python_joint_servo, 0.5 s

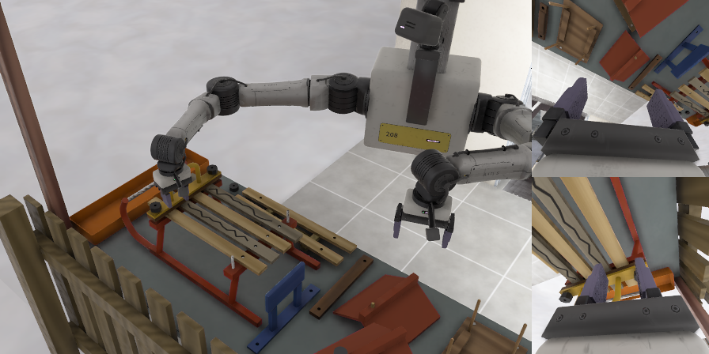R joints 82 78 -80 79 -92 92 126, 473 -623 268, 0 0 -100, 81 -58 0, 44. L joints 109 16 -95 71 107 -97 55, 599 63 436, 0 0 -100, 0 -100 0, 94. Torso joints 343. Base. Camera 1547 32 1298, -74 -26 -62, -32 95 -2
right.servo_j([1.428, 1.364, -1.392, 1.373, -1.604, 1.600, 2.198])
right.gripper.move(0.044)
left.servo_j([1.910, 0.282, -1.656, 1.231, 1.875, -1.687, 0.954])
left.gripper.move(0.094)
torso.move(0.343)
base.move(0.000, 0.000, 0.000)

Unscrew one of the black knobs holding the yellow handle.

right.servo_j([1.381, 1.358, -1.370, 1.159, -1.610, 1.565, 2.749])
